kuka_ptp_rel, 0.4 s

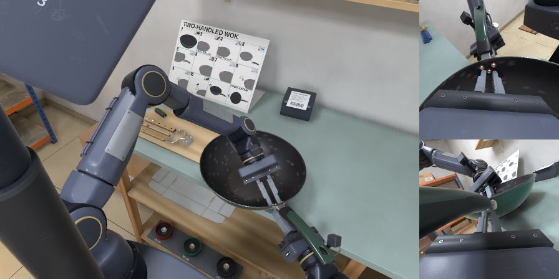R joints 72 71 41 120 63 40 18, 424 -129 55, 54 84 7, 81 -50 -29, 7. L joints -3 64 17 78 24 62 38, 447 -104 66, -44 -72 -53, -66 66 -35, 13. Torso joints 526. Base. Camera -70 -199 746, 64 38 -67, 51 -86 0

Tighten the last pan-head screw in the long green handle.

R: GRIP(4.5)
L: PTP_REL {A1 -6.82, A2 1.80, A3 -9.18, A4 -6.94, A5 3.48, A6 11.00, A7 30.93}
L: GRIP(9.4)
